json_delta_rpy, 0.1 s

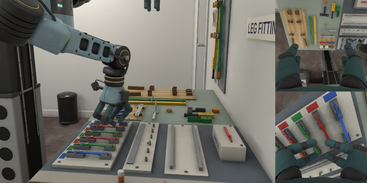R 332 -192 26, -8 4 -100, 47 88 0, 15, tips 19 -16 109, 19 16 109, -19 16 109, -19 -16 110. L 434 125 409, 0 0 -100, 0 -100 0, 112, tips 19 66 131, 19 -66 131, -19 -66 131, -19 66 131. Base. Camera 515 -957 316, -13 97 -23, 99 13 -1

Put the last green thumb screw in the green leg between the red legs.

{"right": {"position": {"x": 21.8, "y": -10.0, "z": -3.1}, "rotation": {"roll": 0.1, "pitch": -0.3, "yaw": -4.9}}, "left": {"position": {"x": 0.3, "y": -0.1, "z": -0.1}}}
